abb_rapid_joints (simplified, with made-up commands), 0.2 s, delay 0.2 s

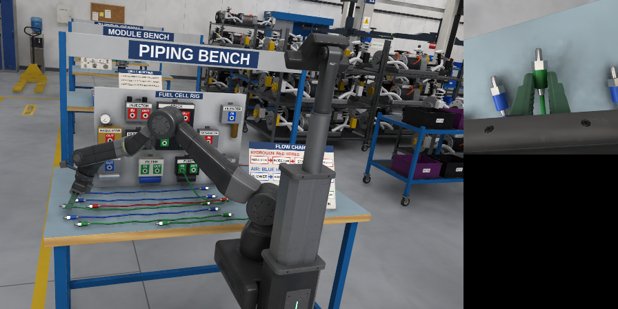R joints -56 66 46 12 47 -30, 508 621 33, 7 39 -92, 98 -18 0, 15. Torso joints 489. Base. Camera -1044 588 753, 89 -35 -30, -34 -94 11
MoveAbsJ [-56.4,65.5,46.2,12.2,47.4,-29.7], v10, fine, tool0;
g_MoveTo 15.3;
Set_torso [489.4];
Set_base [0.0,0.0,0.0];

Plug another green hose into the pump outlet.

MoveAbsJ [-56.0,56.2,48.7,9.2,52.9,-22.3], v300, fine, tool0;
g_MoveTo 0.0;
Set_base [0.1,0.0,0.0];
